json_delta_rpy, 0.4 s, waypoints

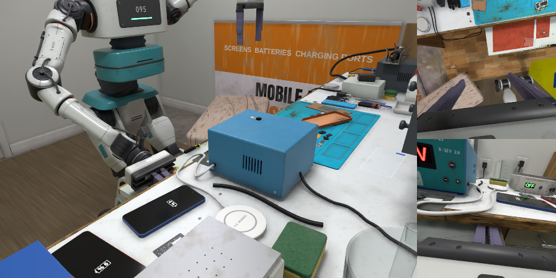R 717 -377 25, 96 -4 -26, -4 -100 0, 6. L 445 307 309, 0 0 -100, 0 -100 0, 128. Camera 1118 -774 449, -58 69 -42, 77 63 -3

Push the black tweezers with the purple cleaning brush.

{"right": {"position": {"x": -5.4, "y": 7.6, "z": 1.5}, "grip": 0.00}, "left": {"position": {"x": 0.1, "y": -0.1, "z": 0.0}}}
